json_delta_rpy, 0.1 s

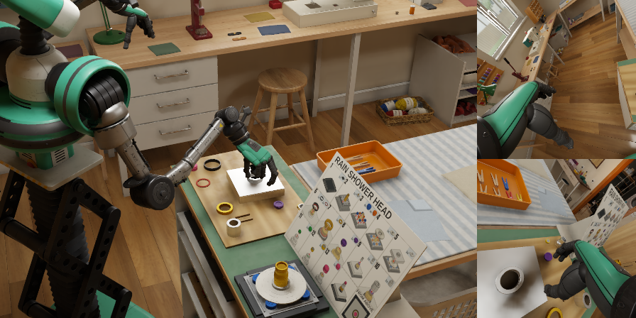R 410 -436 100, -1 0 -100, 18 -98 0, 60, tips 15 9 124, 24 84 125, 6 85 125, -10 40 66, -21 39 60. L 453 88 404, 0 0 -100, -100 0 0, 96, tips 15 12 123, 21 -106 124, 4 -106 125, -13 -107 122, -28 -104 102. Base. Camera -844 -1313 1189, 66 50 -56, 61 -80 0

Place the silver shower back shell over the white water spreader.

{"right": {"position": {"x": 14.7, "y": 14.1, "z": -3.2}, "grip": 0.63}}
